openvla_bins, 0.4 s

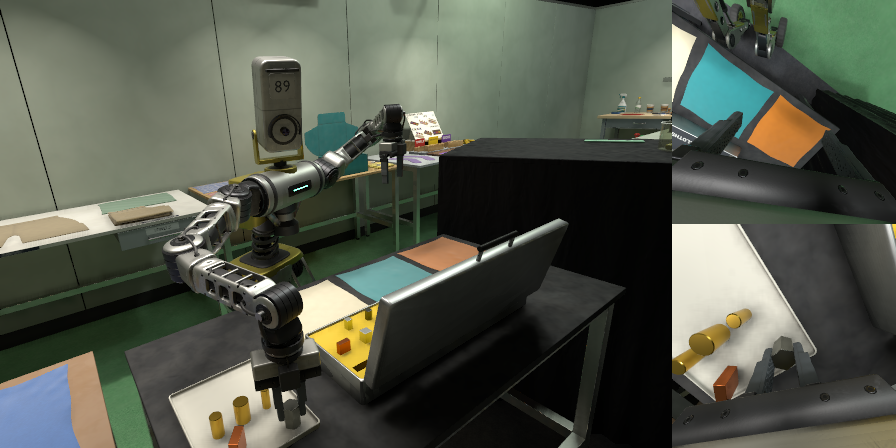R -79 327 695, 6 95 31, 96 -14 25, 27. L 196 -164 1358, 6 95 31, 53 -29 80, 110. Base. Camera 557, -6 -95 -31

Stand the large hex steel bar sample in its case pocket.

127 107 121 128 128 128 48 128 128 128 128 128 128 255 128 128 128
